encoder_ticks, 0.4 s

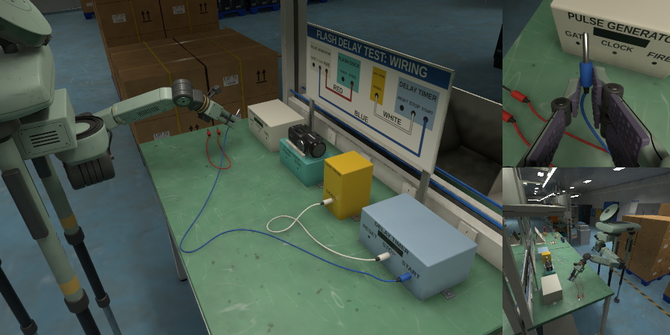R joints -97 80 78 123 124 70 -44, 719 305 107, 70 23 -68, 31 -95 -1, 13. Torso joints 612. Base. Camera 317 -956 720, 30 79 -53, 92 -39 -7
943,2962,2932,3443,3456,2844,1553,13,612,0,0,2048

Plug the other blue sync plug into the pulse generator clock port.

865,2915,2970,3446,3412,2678,1756,0,612,0,0,2048
